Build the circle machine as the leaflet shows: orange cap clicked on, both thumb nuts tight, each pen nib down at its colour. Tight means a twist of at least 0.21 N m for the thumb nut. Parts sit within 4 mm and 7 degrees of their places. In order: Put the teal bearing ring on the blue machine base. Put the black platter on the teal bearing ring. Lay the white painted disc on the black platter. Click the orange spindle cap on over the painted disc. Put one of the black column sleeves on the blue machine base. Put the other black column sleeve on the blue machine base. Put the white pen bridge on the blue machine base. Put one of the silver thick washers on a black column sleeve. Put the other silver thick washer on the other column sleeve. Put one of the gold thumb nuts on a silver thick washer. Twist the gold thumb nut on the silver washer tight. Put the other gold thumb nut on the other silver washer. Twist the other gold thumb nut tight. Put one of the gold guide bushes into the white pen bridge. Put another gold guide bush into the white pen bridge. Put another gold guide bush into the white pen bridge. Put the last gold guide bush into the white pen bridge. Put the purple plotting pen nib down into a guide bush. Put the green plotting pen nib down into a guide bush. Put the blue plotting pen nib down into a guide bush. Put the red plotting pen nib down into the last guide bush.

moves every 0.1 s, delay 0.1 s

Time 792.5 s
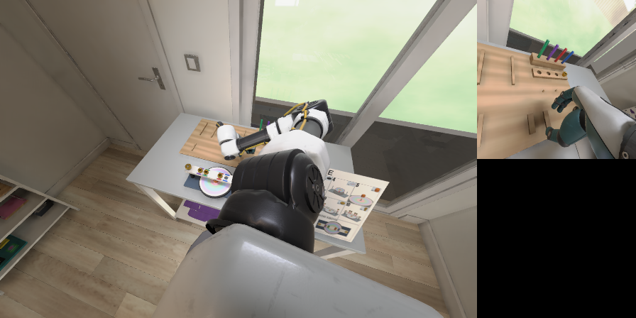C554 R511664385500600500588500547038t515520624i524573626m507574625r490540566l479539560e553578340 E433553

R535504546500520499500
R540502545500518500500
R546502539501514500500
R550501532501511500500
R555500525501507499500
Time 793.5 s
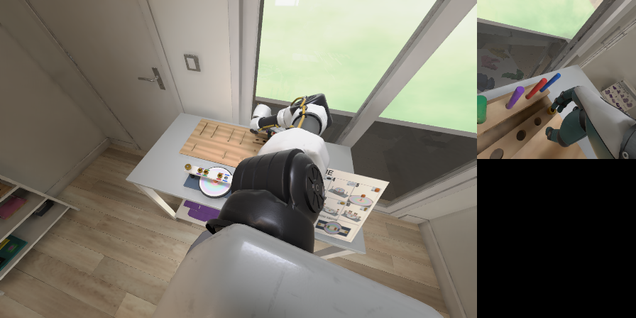C554 R559670412500600500599500516038t515520624i524573626m507574625r490540566l479539560e552573342 E433553

R513507497
R503504496
hold
R499497498
hold
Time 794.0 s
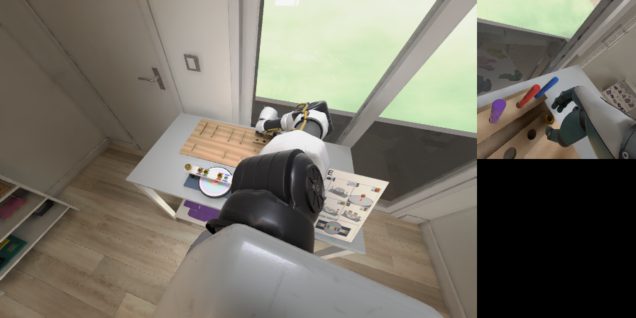C554 R561672412500600500599500516038t515520624i524573626m507574625r490540566l479539560e553578340 E433553

hold
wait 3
R499496496
R499495496
hold
hold
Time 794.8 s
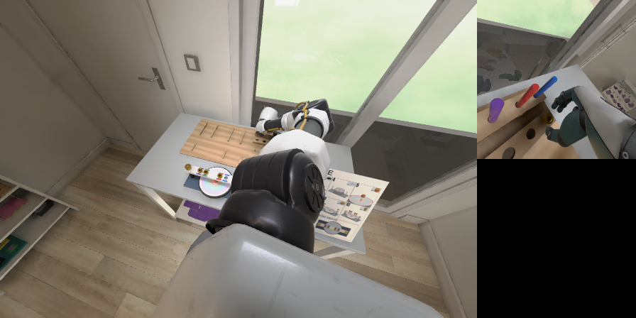C554 R561672411500600500599500516038t515520624i524573626m507574625r490540566l479539560e554576340 E433553

hold
R501504499500501500500
R502511498
R501515497
R500511497
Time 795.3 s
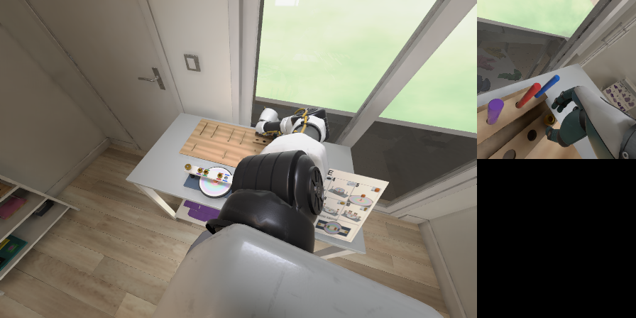C554 R562676411500600500599500515038t515520624i524573626m507574625r490540566l479539560e552585337 E433553

R499505498
hold
hold
hold
Rt500512500i500486500m500488500
hold
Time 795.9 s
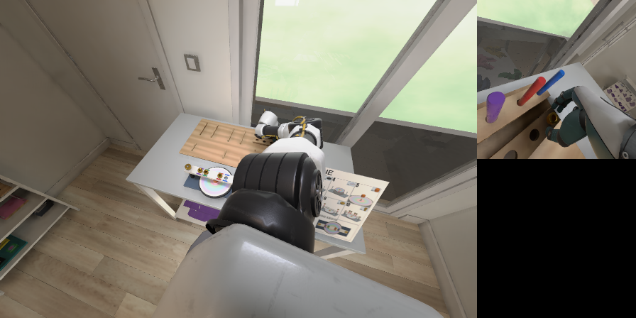C554 R562678411500600500599500515037t515521624i524573626m507573625r490540566l479539560e551588336 E433553

Rt500512500i500492499m500487500
Rt500499500i499497499m500494500
Rt500503499i499495499m500499499
Rt501509497i499492498m499497497r500500498l500501498
Rt501513496r500500497l501500497
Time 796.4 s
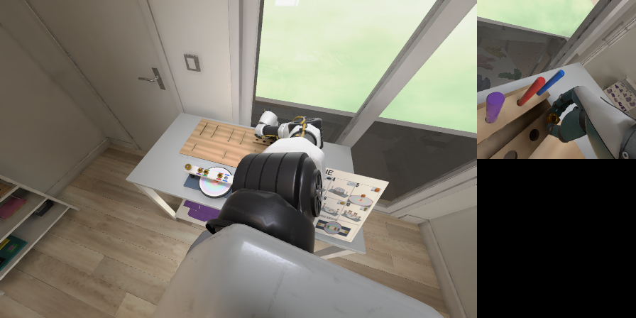C554 R562678411500600500599500515017t515529625i524560626m506562625r490540566l479539559e551588336 E433553

Rm500496498l501500497
Rt501512497i499493498m500496499r500500497l501500497
Ri498492498r500500497
Rr500500497l500500498
Rr500500497l500500498
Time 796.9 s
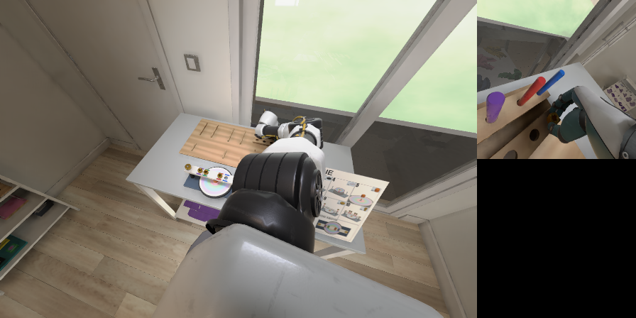C554 R562678411500600500599500515016t515530624i524560626m506562625r491540561l480539555e551588336 E433553

R499491498
R498481499t502511497r500501497l500501498
R487475503500499500500
R469477508500498500500t502512497m500495498l500501498
R452482511500498500500t502514496i498491497m500494498r499501499
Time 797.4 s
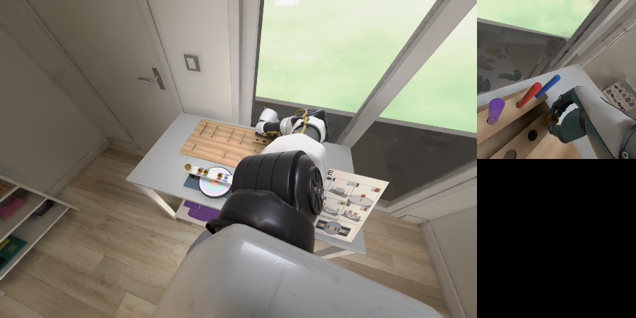C554 R559672412500600500599500516016t515530624i524560626m506562625r491541558l479540553e552581340 E433553

R443486510500498500500l500501499
R441487505500496500500t502515496i498490497r499501499
R440487499500493500500t503516495m500494497r500501499l500501499
R440486491500489500500r500502499
R442486483500486500500
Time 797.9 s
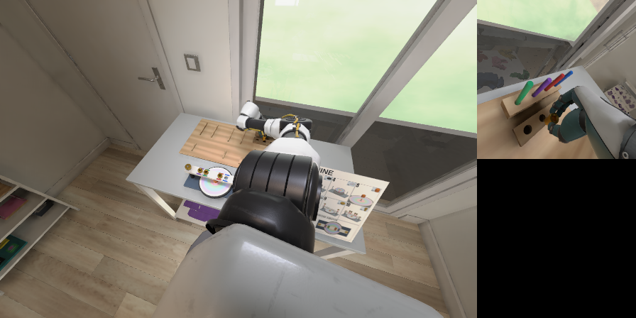C554 R533666415500600500597500523015t515530624i524560626m506561625r490542556l478542551e542592339 E433553

R445486475500483500500
R450486468500481500500
R456486463500480500500
R461487459500480500500
R466488456500479500500
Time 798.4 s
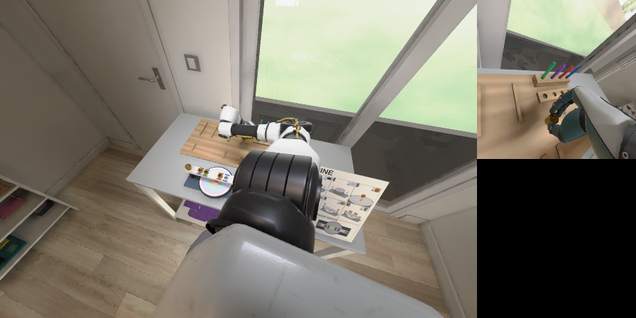C554 R506660401501600501585499553015t515530624i524560626m506561625r490543556l478542551e547590338 E433553

R471488454499479501500
R475489453499479501500
R478490453499480500500
R480492450498481499500
R485494461498486500500e506503496
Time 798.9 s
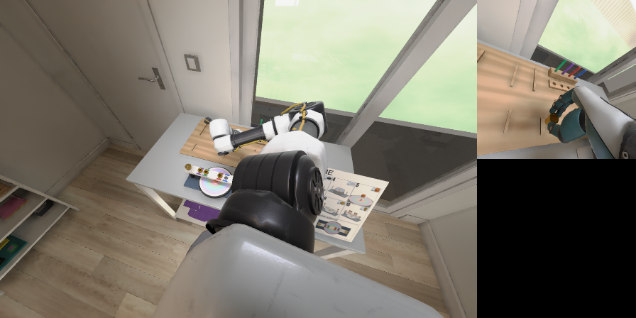C554 R495655381500600502565499576015t515530624i524561626m506561625r490543556l478542551e552575342 E433553

R491497478499493500500e506512492
R497499494e503508495
Re500501500
hold
Rt501515495i498489496
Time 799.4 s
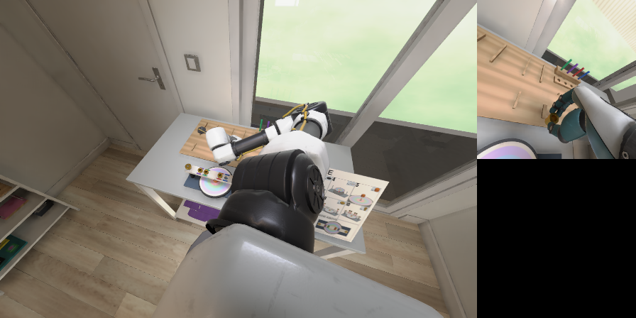C554 R493654374500600500557500582015t515530624i524561626m506561625r490543556l478542551e553578340 E433553

hold
hold
R493499499500499500500
R487499499500498500500
R482501496500498500500
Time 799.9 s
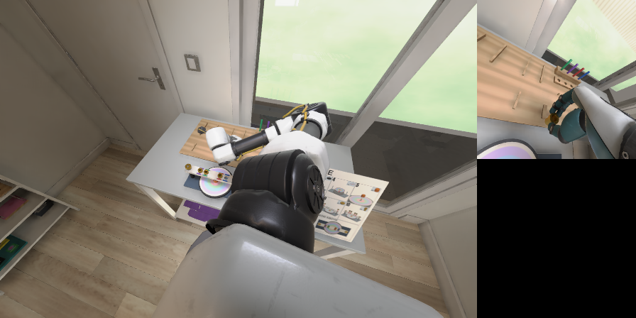C554 R492654374500600500557500582015t514530624i524560626m506561625r490543556l478542551e554589334 E433553

R482500496500497500500
R479499488500493500500
R476497480501488500500
R481496469501484500500
R491494462500483500500
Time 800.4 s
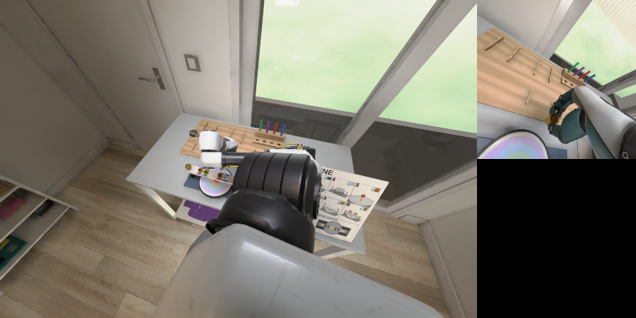C554 R482654367500600500544500590015t514530624i524560626m506561625r490543556l478542551e548611319 E433553

R502493459500485500500
R507493459500487500500t503516496m499495499
R509495462500490500500
R508496465500492500500
R506501472
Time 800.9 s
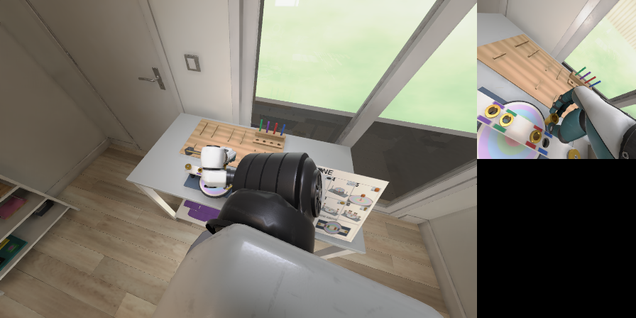C554 R485652349500600500525500597015t514530624i524560626m505561625r490543556l478542551e556615305 E433553

R503506479
R500507488
hold
R498501499
hold
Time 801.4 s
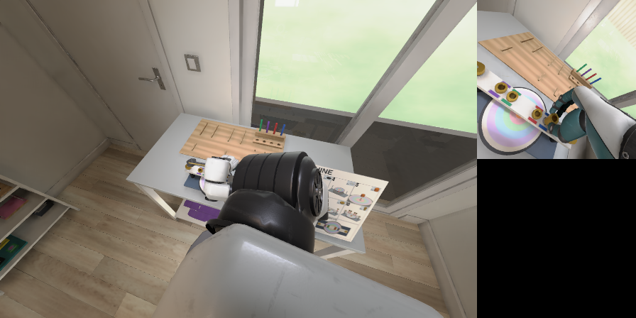C554 R486654344500600500524500597015t514530624i524560626m505561625r490543556l478542551e556619295 E433553

hold
hold
hold
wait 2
R498500500
R498501500
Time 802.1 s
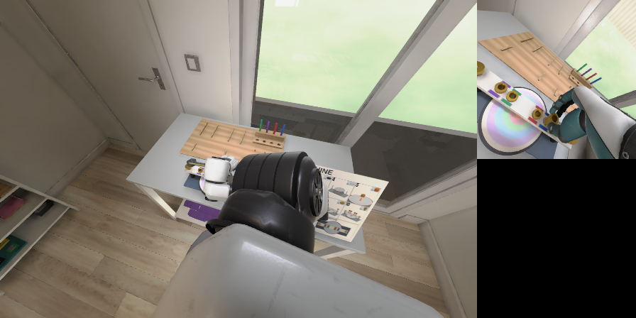C554 R486654344500600500524500597015t514530624i524560626m505561625r490543556l478542551e556619295 E433553

hold
hold
hold
R498500499500501500500
R497502499
R497504499
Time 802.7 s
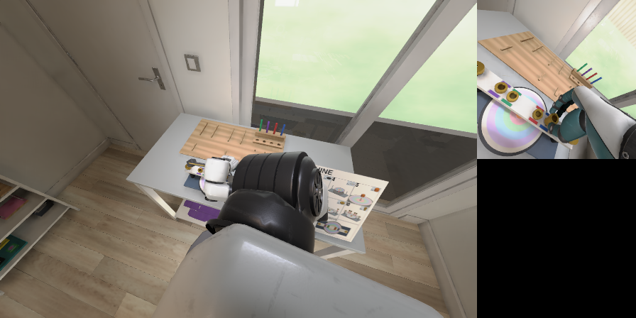C554 R486655344500600500525500597015t514530624i524560626m505561625r490543556l478542551e555620294 E433553

R497505499
R498505499
R498505499
R499505499
R498505498
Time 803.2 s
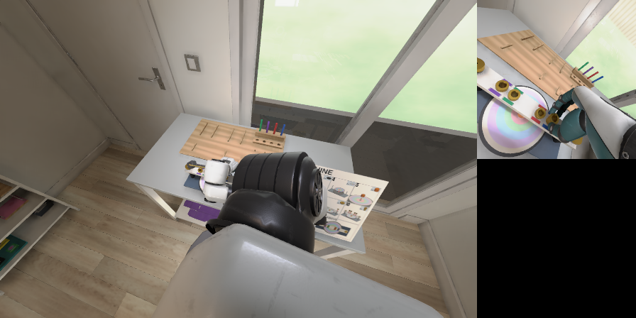C554 R485658344500600500525500597015t514530624i524560626m505561625r490543556l478542551e554621292 E433553

R498505499
R498505499t504516495m501494497
R499504499
hold
hold
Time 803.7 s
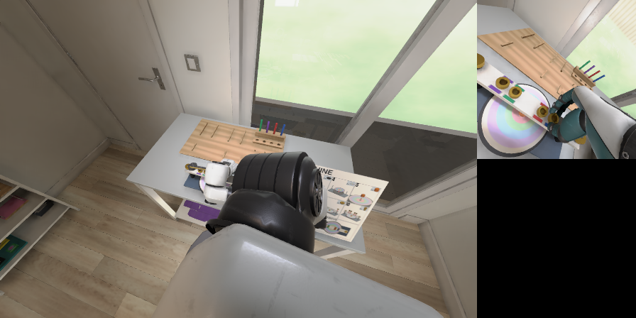C554 R486661344500600500525500597015t516530624i524560626m507561625r490543556l478542551e554622290 E433553

hold
R498498499t501510498i499493498m500497499
R497496500t500502500i500499500m500499500
R494489503t500498500i500502500m500502500
R489481509t500497500i499504500m500504500
R477478521t500493499i500511499m500508499r500499501l500499501
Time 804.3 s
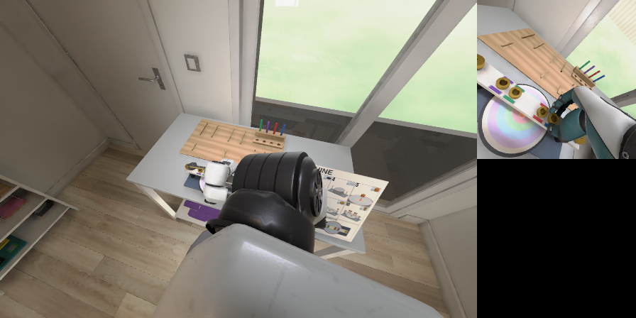C554 R484657345500600500525500597020t515527625i524562626m507563625r490543556l478542551e552622294 E433553

R467481532500501499500t500492500i500512500m500511500r500499502
R461484541500503499500r500498506l500499504
R460485544500504500500t500498500i500504500r500499504l501499504
R462486547500504500500r500499507l501499506
R464487548500503500500i500500499r500499505
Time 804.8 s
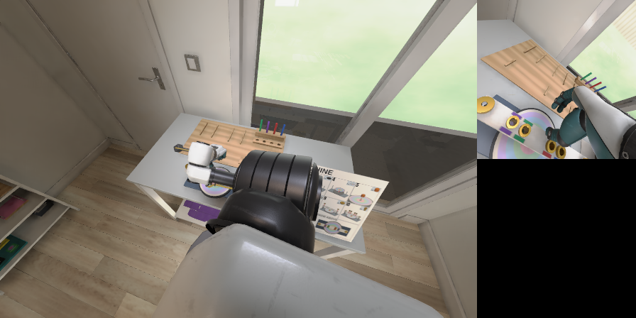C554 R468650364500600499529500596038t515520624i524574626m507574625r490541562l479540556e532624310 E433553

R468489551501503500500r500499503l500499504
R471491553501504500500r500500502l500500502
R477493555r500500501l500500501
R482494558501502501500
R491496559
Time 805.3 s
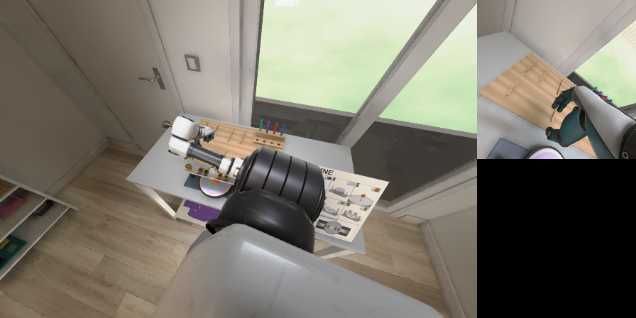C554 R455646390500600499533501594038t515520624i524573625m507574625r490540566l478539559e511618322 E433553

R500497560
R511498558501497500500
R520499557501494500500
R530500552501491500500
R538500548501489500500
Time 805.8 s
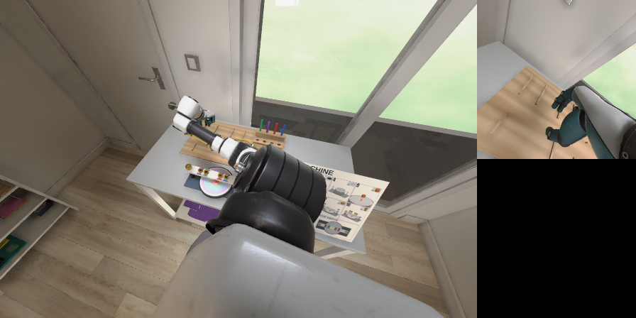C554 R460646418500600499528501596038t515520624i524573625m507574625r490540566l478539559e508607334 E433553

R544500542502487500500
R549500539501485500500
R552501534501484500500
R553500531501482501500
R546499523501483501500
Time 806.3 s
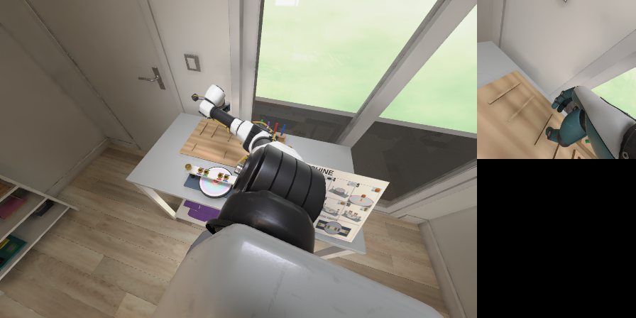C554 R482648436500600499504501600038t515520624i524573625m507574625r490540566l478539559e524595342 E433553

R538498517501486500500
R522498508501492500500
R509498502501496500500
hold
hold
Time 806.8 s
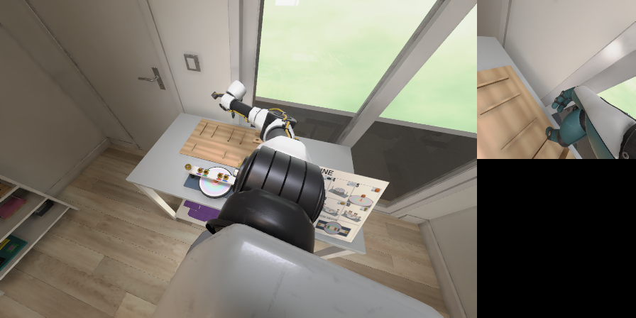C554 R492647442500600500490500600038t515520624i524573625m507574625r490540566l478539559e531589344 E433553

hold
hold
hold
R502498496
hold
hold
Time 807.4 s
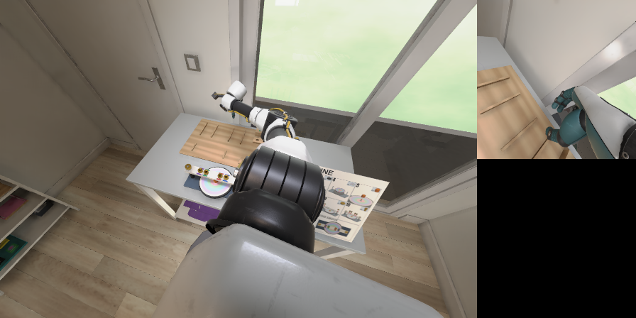C554 R493647441500600500490500599038t515520624i524573625m507574625r490540566l478539559e533589344 E433553

hold
hold
B495499496
B484497486
B470495474
B460494467
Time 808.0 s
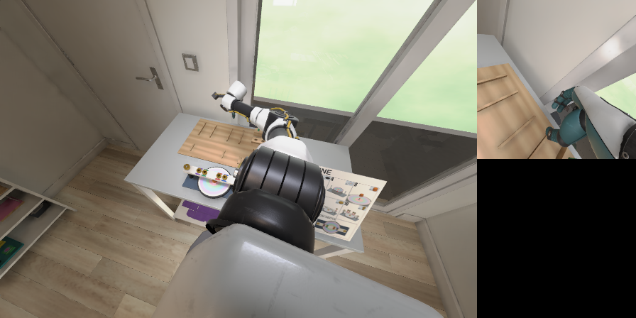C554 R494648441501600500490500600038t515520624i524573625m507574625r490540566l478539559e537588343 E433553

B457493464
B461494467
B470495474
B484497486
hold
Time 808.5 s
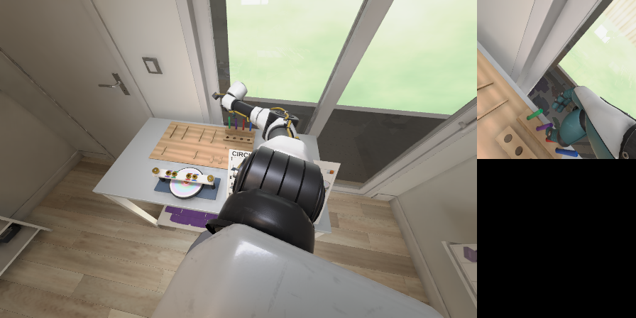C554 R491647441499600500490499599038t515520624i524573625m507574625r490540566l478539559e528589345 E433553

hold
hold
hold
hold
hold
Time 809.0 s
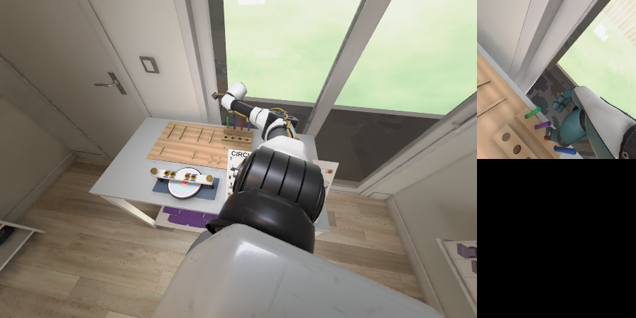C554 R493648441500600500490500600038t515520624i524573625m507574625r490540566l478539559e533589344 E433553

hold
hold
hold
hold
hold
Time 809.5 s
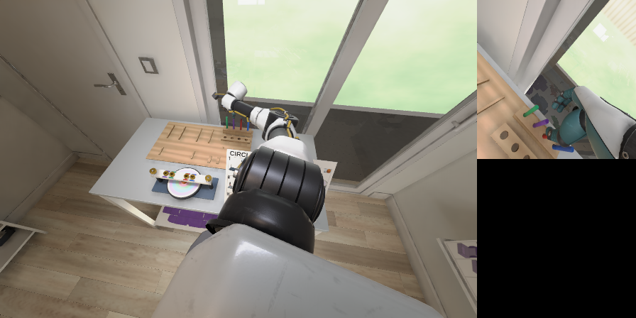C554 R493648441500600500490500599038t515520624i524573625m507574625r490540566l478539559e533589344 E433553

R501502498
R501505498
R500505498
hold
hold
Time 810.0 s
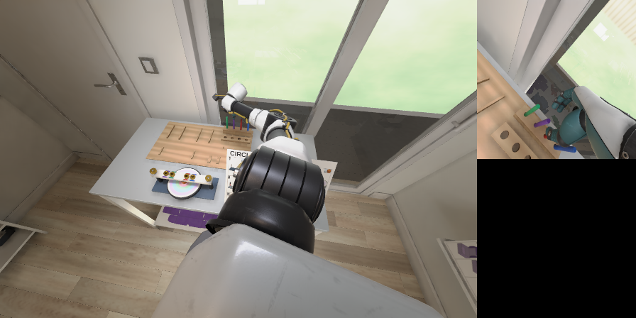C554 R493650441500600500490500600038t515520624i524573625m507574625r490540566l478539559e531590344 E433553

hold
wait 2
R500505497t500504500i500496500m500496500
R501511496
R501517496t500502500i499500500m500499500
R501517498t500507499i499498500m499497499r500500499l500500499
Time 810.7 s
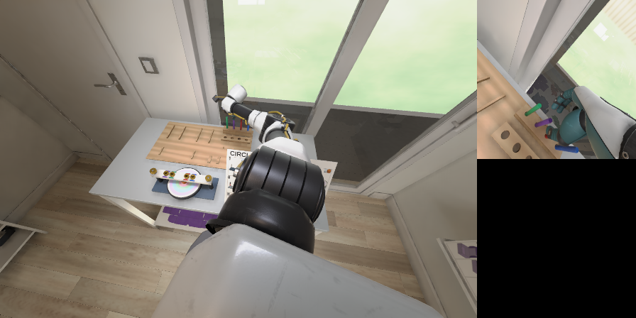C554 R493654441500600500490500599031t515524624i524570625m507570625r490540566l478539559e530593343 E433553

R500514498t500502500i500499500m500499500r500500499l501500500
R499509498t500507498i500496499m500496499r500500498l501500499
Rt500497501i501500501m500500501r500500501l500500501
Ri500500501
Rl500500501
